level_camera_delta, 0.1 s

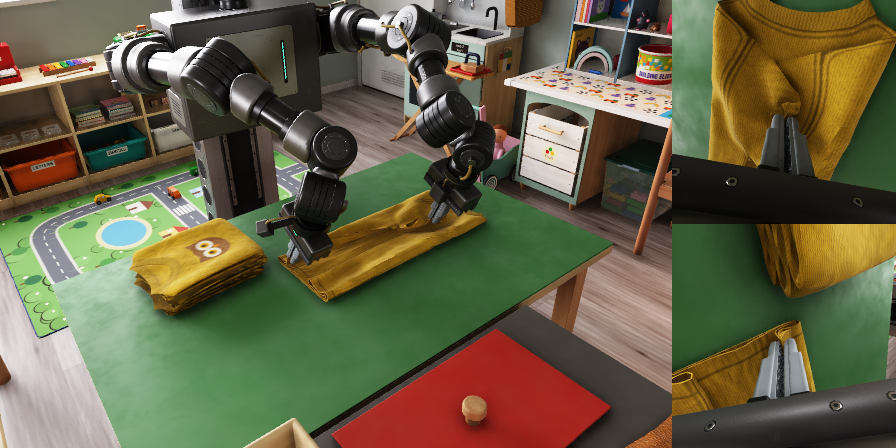R -112 601 873, -31 85 43, -50 -53 69, 4. L 184 595 990, -24 91 35, 53 42 -73, 3. Base. Camera 626, -3 52 85, 100 5 0

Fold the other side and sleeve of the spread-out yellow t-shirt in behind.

R500499501500500500510 L499499501500500500511 B500500500
